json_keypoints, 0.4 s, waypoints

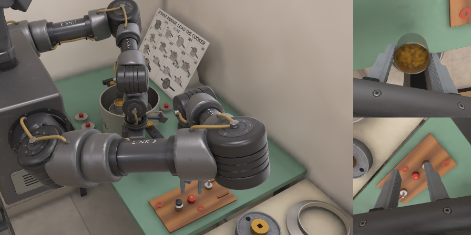R 400 -300 196, 0 0 -100, -85 53 0, 35. L 359 -51 136, 0 -1 -100, -43 -90 0, 50. Base. Camera -13 -851 988, 42 66 -62, 85 -52 3
{"right": {"points": [400.2, -300.1, 316.4, 424.0, -314.6, 196.5, 376.9, -285.3, 196.4]}, "left": {"points": [359.2, -50.7, 256.1, 344.3, -82.7, 136.2, 374.5, -20.1, 135.9]}, "base": [0.0, 0.0, 0.000]}

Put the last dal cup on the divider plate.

{"right": {"points": [400.4, -299.5, 316.6, 424.2, -314.1, 196.7, 377.0, -284.9, 196.6]}, "left": {"points": [431.6, 82.3, 330.1, 416.9, 53.2, 210.3, 445.9, 109.8, 209.9]}, "base": [-0.1, 0.0, 0.000]}
